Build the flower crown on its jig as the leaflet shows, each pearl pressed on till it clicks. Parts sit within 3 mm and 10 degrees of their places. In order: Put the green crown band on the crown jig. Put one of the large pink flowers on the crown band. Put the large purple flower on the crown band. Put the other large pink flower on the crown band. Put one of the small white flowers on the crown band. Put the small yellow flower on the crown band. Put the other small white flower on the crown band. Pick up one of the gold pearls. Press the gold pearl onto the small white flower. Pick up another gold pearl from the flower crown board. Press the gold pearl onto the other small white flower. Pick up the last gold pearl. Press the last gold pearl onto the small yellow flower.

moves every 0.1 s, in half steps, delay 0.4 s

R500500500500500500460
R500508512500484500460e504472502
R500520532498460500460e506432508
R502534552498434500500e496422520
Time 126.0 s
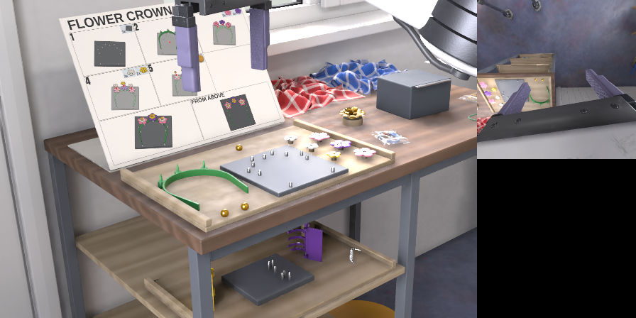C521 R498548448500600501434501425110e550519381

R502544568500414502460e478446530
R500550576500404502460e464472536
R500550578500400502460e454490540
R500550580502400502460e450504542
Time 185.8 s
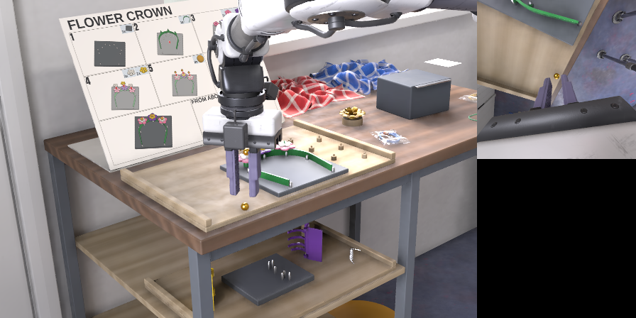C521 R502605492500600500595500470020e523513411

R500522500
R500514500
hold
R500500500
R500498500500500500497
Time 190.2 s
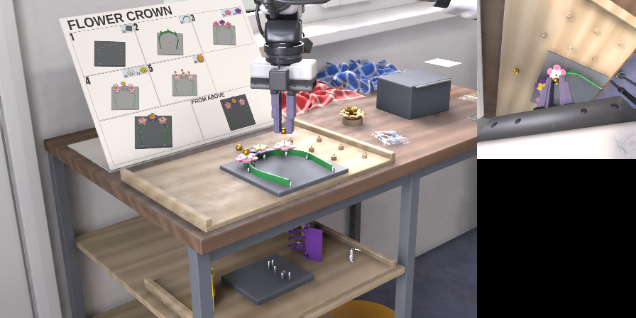C521 R521599546500600500596500470012e512514459

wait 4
R500502500500500500490
R498504498
R498508498
R500510500
R500512500
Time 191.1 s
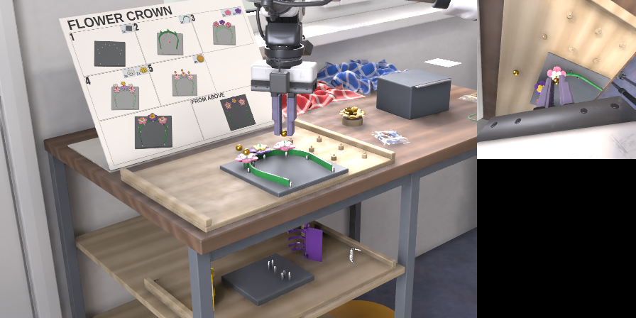C521 R521600546500600500596500470012e512515460

R500512500
R500512500
R500512500
hold
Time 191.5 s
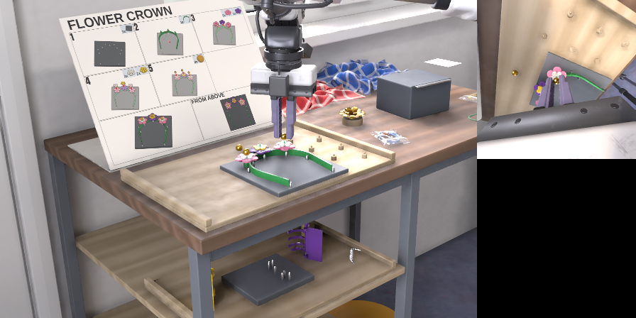C521 R521602546500600500595500470012e512516460

hold
R500512500
R500514500
R500520498
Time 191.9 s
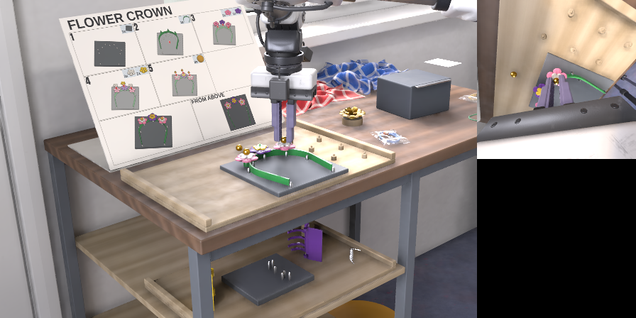C521 R521603546500600500596500470012e512516460

R500524498
hold
R500520498
R500510498
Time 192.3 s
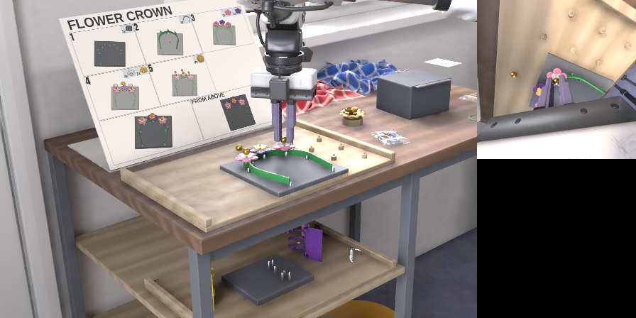C521 R521603546500600500596500470012e512517460

R500500498
R500496498
R500492500
hold
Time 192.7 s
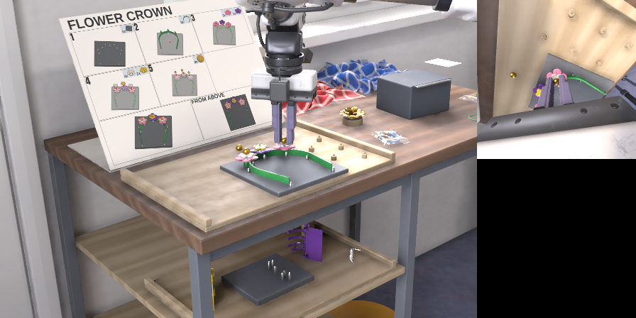C521 R521604546500600501596501470012e512517460

hold
hold
hold
hold
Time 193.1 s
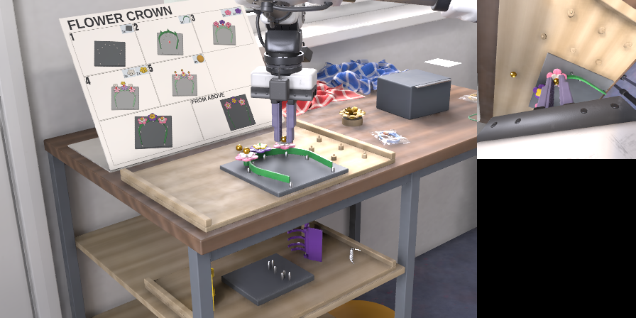C521 R521603546500600500596500470012e512516460

R500504500500502500500
R502506500
R502506500
R500504500500500500510
R500502500500500500508
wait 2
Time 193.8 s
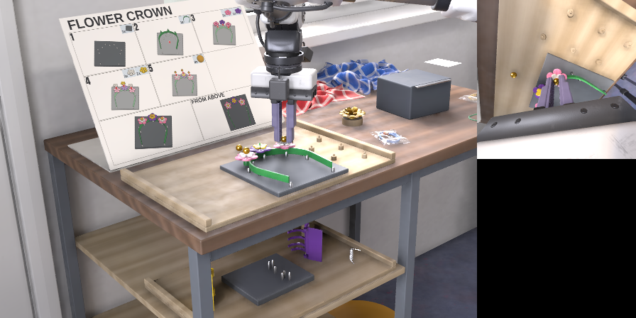C521 R521603546500600500595500470012e512517460

hold
hold
hold
hold
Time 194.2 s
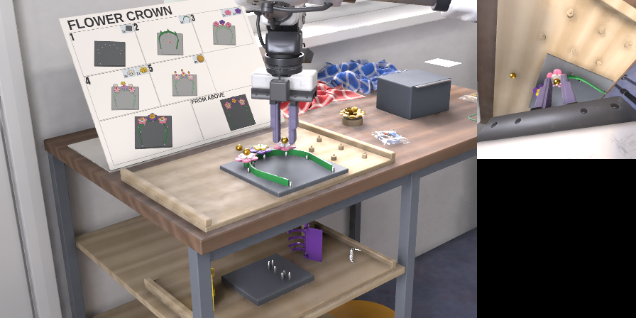C521 R521604546500600500595500470022e512517460

R496480500
R488464506
R458466522
R428486542
R410506552498498500500
R412520550
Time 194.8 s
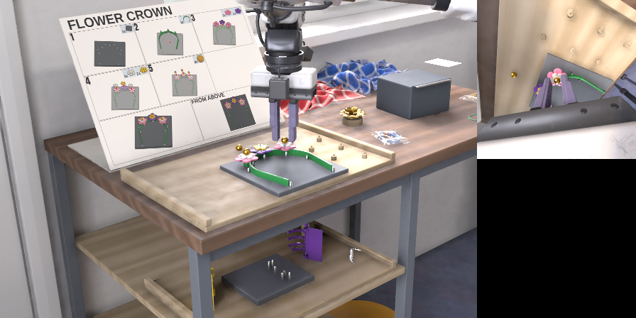C521 R520601546500600500595500470020e512516460

R436532536
R464538520
R486528508
hold
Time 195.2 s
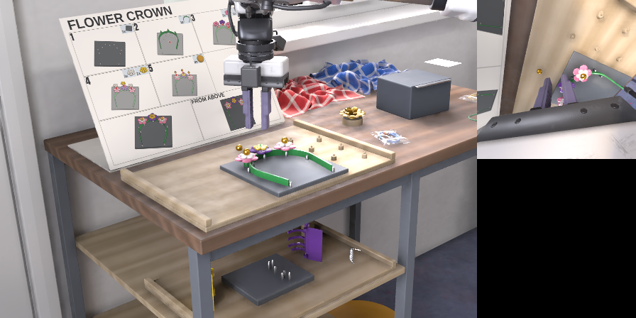C521 R506599554500600499595500470020e512517465

hold
hold
hold
hold
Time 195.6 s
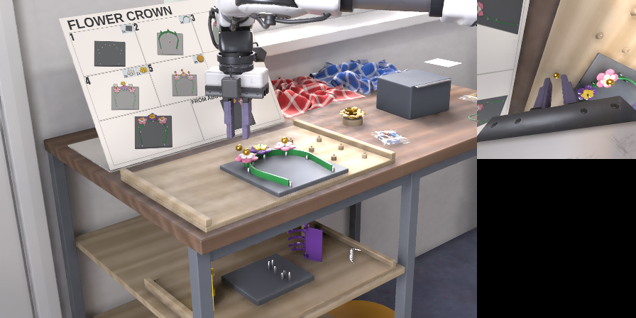C521 R500605558500600499595500470020e513522472

hold
R502510502
R502520502
R500526500
R500522500
R500514500
hold
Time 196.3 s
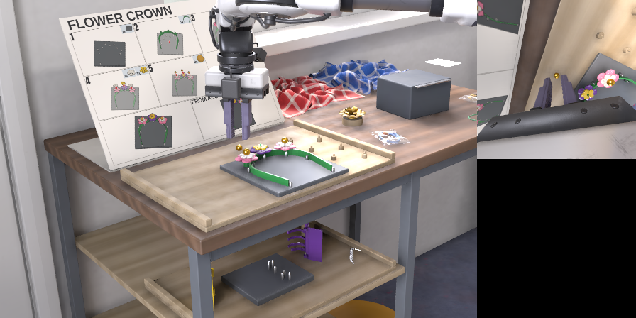C521 R500606558500600500595500470020e513523472

hold
R500500500500500500497
R500500500500500500496
hold
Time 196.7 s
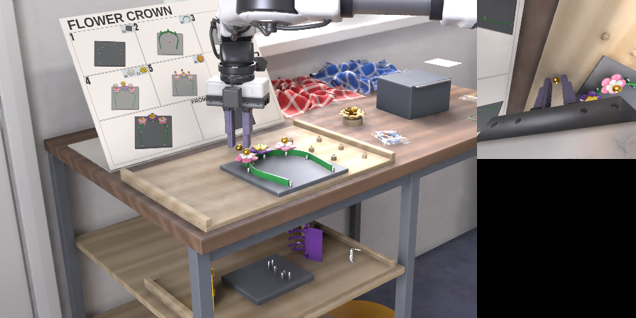C521 R500610558500600499595500470020e513525473

hold
R500500500500500500497
hold
R500500500500500500497
hold
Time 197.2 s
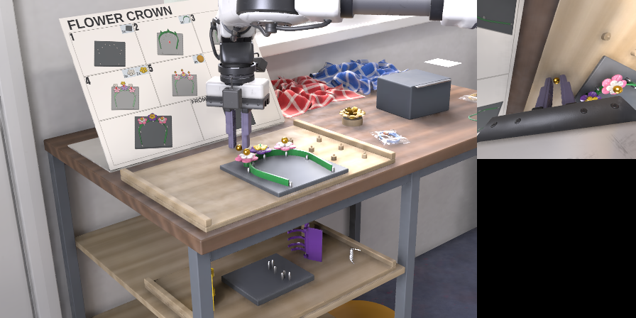C521 R500610558500600500595500470016e513525473

hold
R500504500500500500496
R500506500500500500509
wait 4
R500506500
hold
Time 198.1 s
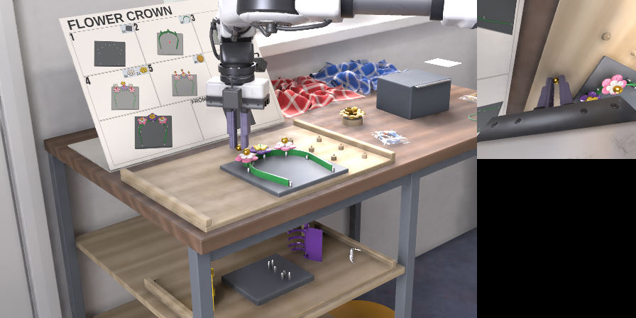C521 R500610558500600500595500470011e513525473

hold
R500488500500500500505
R500466498
R506432490
R516418476
R536440446
R550478424
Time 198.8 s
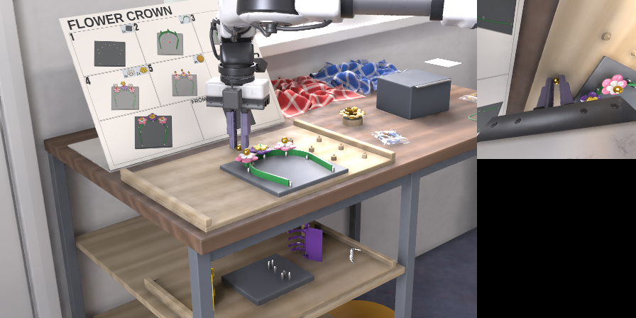C521 R500610558500600499595500470012e513525473

R546512430
R530528454
R514526480
hold
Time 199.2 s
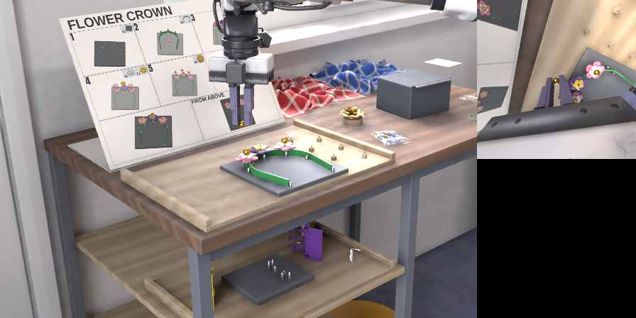C521 R503597553499600500595501470012e512516466

hold
hold
hold
hold
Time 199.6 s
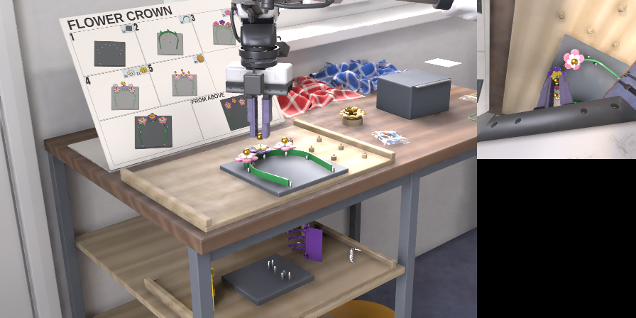C521 R510600543500600500595500470012e512515456

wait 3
R500502500500500500490
R500504500
R500508500
R500510500
R500510500
R500510500
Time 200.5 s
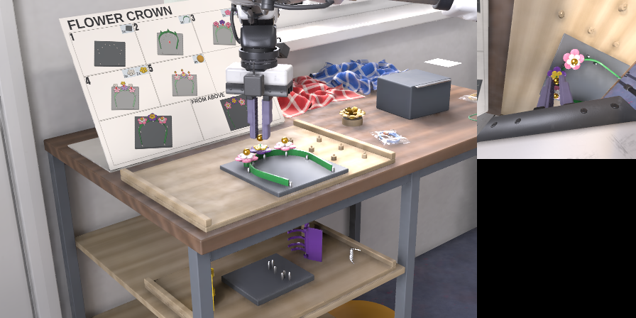C521 R510600543500600500595500470012e512515456

R500510500
R500510500
hold
hold
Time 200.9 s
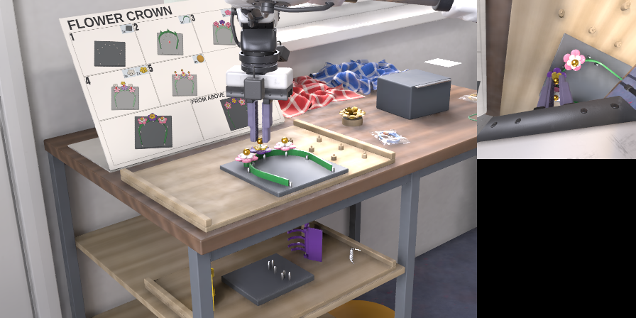C521 R510602543500600500595500470011e512516457

R500512500
R500516500
R500520498
R500524498
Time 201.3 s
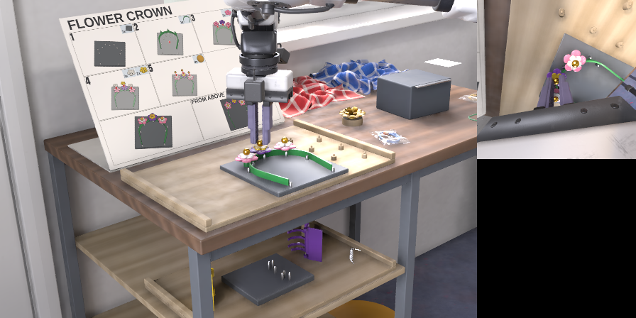C521 R510603543500600500595500470011e512517457

hold
hold
R500512498
R502504498
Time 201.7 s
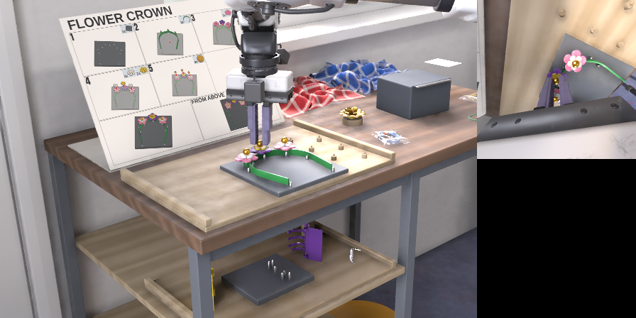C521 R510603543499600500595501470011e512517457

R500500500
R500496500
hold
hold
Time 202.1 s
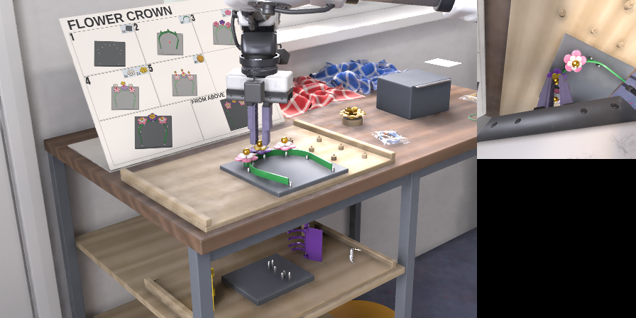C521 R510603543499600500595501470011e512517457

hold
hold
hold
R500502500
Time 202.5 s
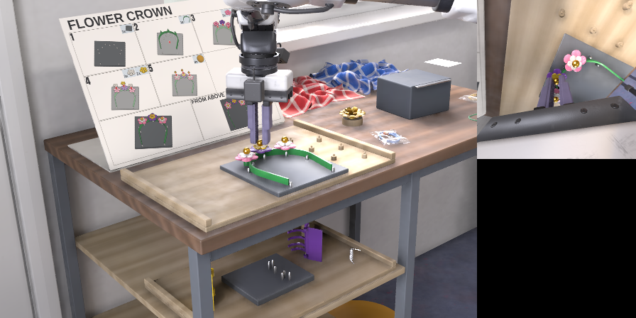C521 R510602543500600500595500470011e512517457

R500506498500500500510
R500506498500500500509
hold
hold
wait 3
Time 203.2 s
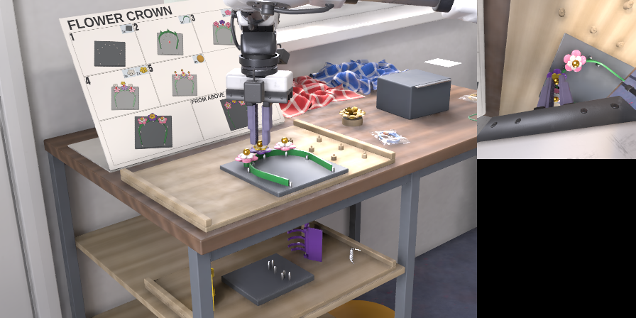C521 R510603543500600500595500470011e512517457

hold
R500478500
R502454500
R506424494
R512408486500500500540
R524406470
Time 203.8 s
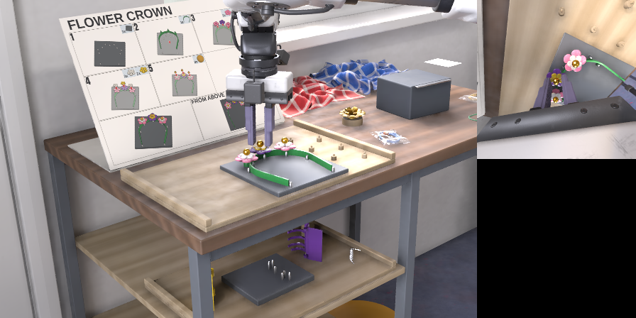C521 R510603542500600500595500470020e512517456

R534416456
R534438456
R524458466
R514480482500498498500
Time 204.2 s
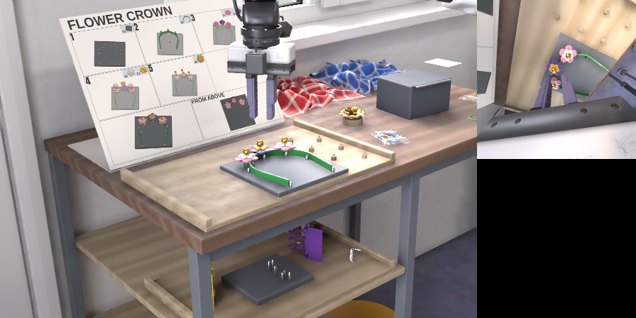C521 R511588541499600500595501470021e513510454

hold
hold
hold
hold
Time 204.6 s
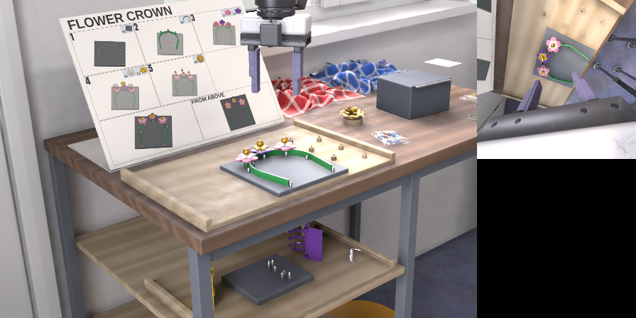C521 R517576533499600500595501470060e516501445

R500500500
hold
hold
hold
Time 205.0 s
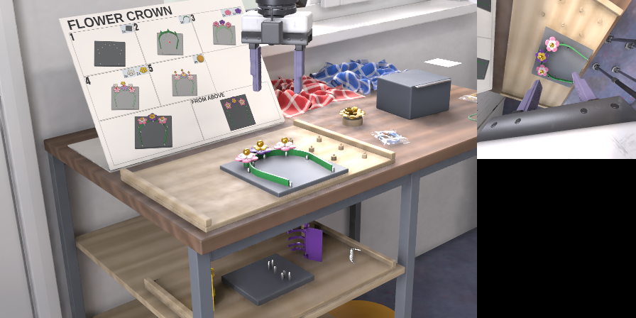C521 R517576533500600500596500471060e516500444

hold
hold
hold
hold
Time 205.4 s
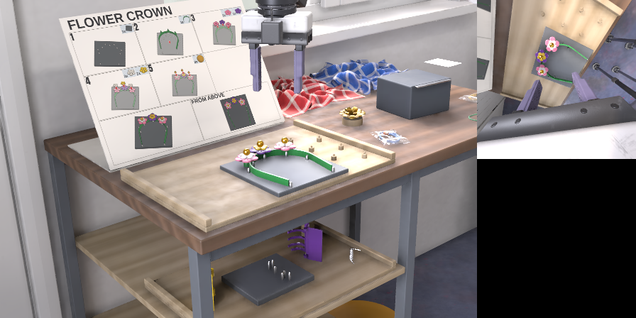C521 R517576533500600500596500471060e516500444

done
